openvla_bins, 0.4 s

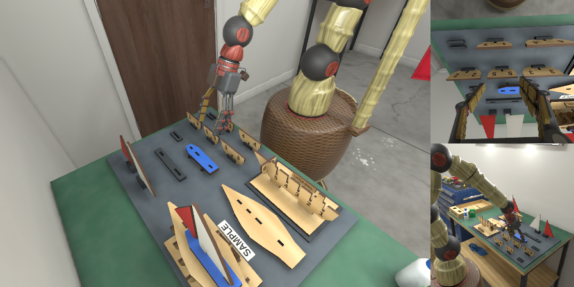R -16 -66 758, -28 84 46, 62 52 -59, 85. Base. Camera 1361, -4 -73 -69

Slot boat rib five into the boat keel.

129 135 134 128 128 128 164 128 128 128
